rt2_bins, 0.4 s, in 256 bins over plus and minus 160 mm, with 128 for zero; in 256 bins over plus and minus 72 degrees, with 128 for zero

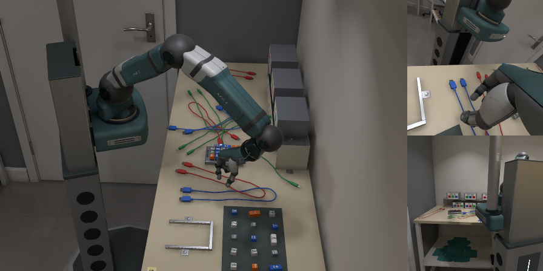R 326 -364 136, -22 -9 -97, -37 93 0, 14, tips 15 26 125, 15 67 126, 6 44 74. Base. Camera -50 -1474 1184, 22 77 -60, 96 -27 0

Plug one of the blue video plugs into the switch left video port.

0 129 128 129 128 128 128 218 128 128 128 128 128 128 128 128 128 128 128 140
